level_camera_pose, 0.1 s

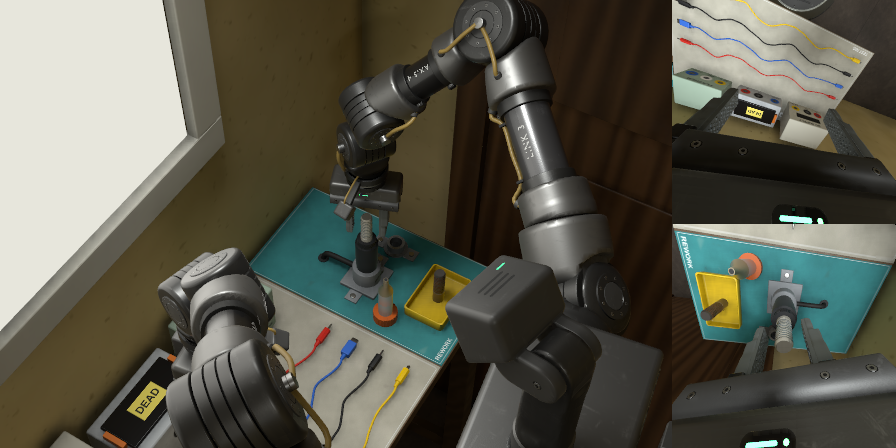R 16 1443 1171, 0 100 1, -98 0 20, 44. L -178 1236 738, 0 100 0, -41 0 -91, 110. Camera 1591, -2 78 63, 100 2 0
R504861543500600501402500520044 L455809434500600500459500409110

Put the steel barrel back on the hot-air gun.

R504859543
